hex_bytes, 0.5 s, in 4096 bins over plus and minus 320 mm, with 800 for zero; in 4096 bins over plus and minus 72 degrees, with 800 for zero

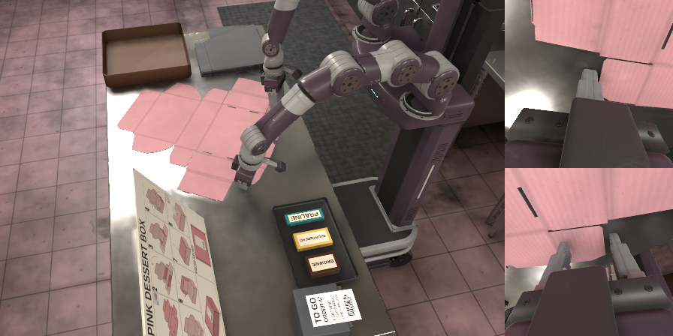R 100 1068 1227, 13 98 -14, 32 9 94, 60. L -15 1071 857, -15 98 12, 33 -7 94, 0. Base. Camera 1086, 1 76 65, 100 -1 0

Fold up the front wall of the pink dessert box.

8047FD7F38008008006568038117F8800800800FFF800800800
